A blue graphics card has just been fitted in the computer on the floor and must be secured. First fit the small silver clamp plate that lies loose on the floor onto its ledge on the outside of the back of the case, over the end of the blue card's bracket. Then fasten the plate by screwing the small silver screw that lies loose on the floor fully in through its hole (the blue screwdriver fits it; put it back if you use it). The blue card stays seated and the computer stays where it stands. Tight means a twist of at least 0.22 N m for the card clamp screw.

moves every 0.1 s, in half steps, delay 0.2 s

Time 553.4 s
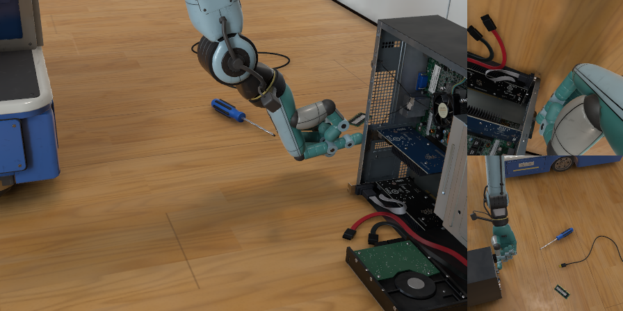C529 R554623492599509514489599512000t525552596i520558648m507552589r488548579l473546571e459486482

R508504498
R510496499
R507492500
R503490499
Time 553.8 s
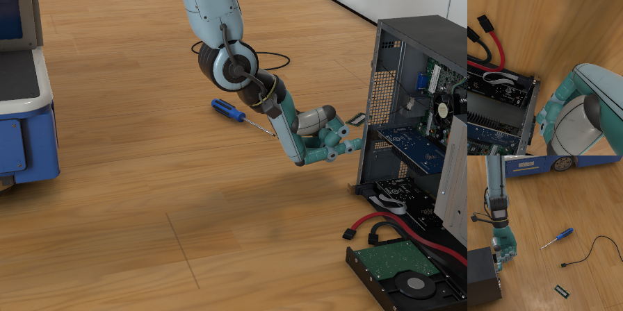C529 R555624492599509514489599512000t525552596i520558648m507552589r488548579l473546571e459488482

R503488499i500499500
R503486499
R503486499
R502486501i500497499
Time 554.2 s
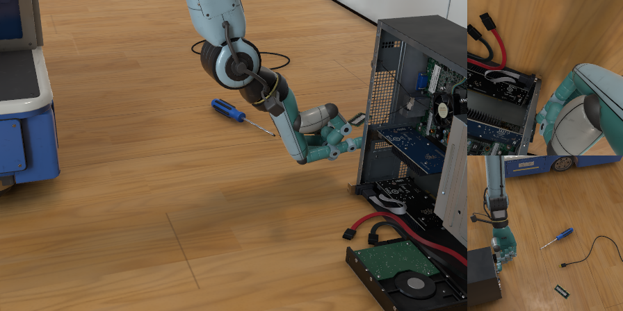C529 R555623492599510514489599512000t525552596i520559649m507552589r488548579l473546571e460486482

R497488501
R494490501
R490502501
R488512500i500501500
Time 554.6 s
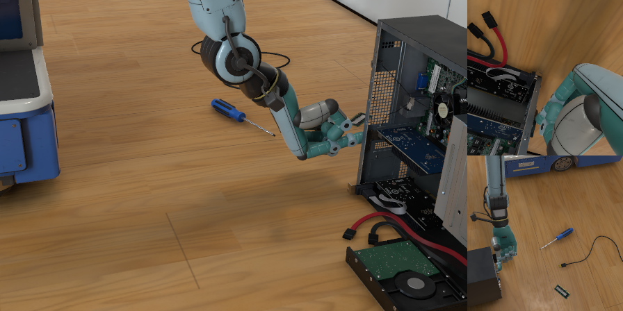C529 R555621492599509514489599512000t525552596i521555648m507552589r488548579l473546571e460484482

R493518500
R500520500
R506516499
R510510499
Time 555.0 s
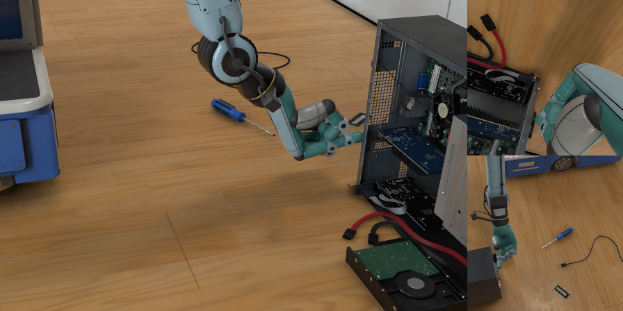C529 R554622492599510514489599512000t525552596i521554647m507552589r488548579l473546571e460485482

R508504498
R510496499
R507492500
R504490500
